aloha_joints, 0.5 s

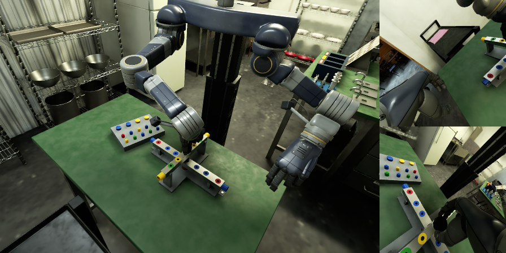R joints -13 82 -89 49 111 -111 -131, 396 64 977, 0 0 -100, -96 -29 0, 34, tips 14 21 124, 24 70 126, 6 70 126, -10 40 66, -22 39 60. L joints 87 68 -67 104 80 -80 -11, 442 378 1058, 0 -1 -100, -94 35 -1, 37, tips 15 -21 125, 23 -72 125, 6 -73 125, -10 -40 66, -21 -39 59. Torso joints 625. Base. Camera 881 301 1527, -69 -33 -64, -48 88 6
[1.518, 1.192, -1.163, 1.810, 1.396, -1.392, -0.193, 0.38, 0.015, -0.021, 0.125, 0.023, -0.072, 0.125, 0.006, -0.073, 0.125, -0.010, -0.040, 0.066, -0.021, -0.039, 0.059, -0.223, 1.439, -1.554, 0.856, 1.933, -1.943, -2.284, 0.35, 0.014, 0.021, 0.124, 0.024, 0.070, 0.126, 0.006, 0.070, 0.126, -0.010, 0.040, 0.066, -0.022, 0.039, 0.060, 0.625, 0.000, 0.000, 0.000]

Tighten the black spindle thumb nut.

[1.517, 1.193, -1.161, 1.810, 1.398, -1.393, -0.193, 0.38, 0.015, -0.020, 0.124, 0.023, -0.072, 0.125, 0.006, -0.073, 0.125, -0.010, -0.040, 0.065, -0.021, -0.039, 0.060, 0.009, 1.379, -1.485, 1.069, 2.000, -1.657, -1.718, 0.17, 0.016, 0.040, 0.120, 0.022, 0.059, 0.123, 0.005, 0.060, 0.122, -0.010, 0.040, 0.063, -0.021, 0.039, 0.058, 0.624, 0.000, 0.000, 0.000]
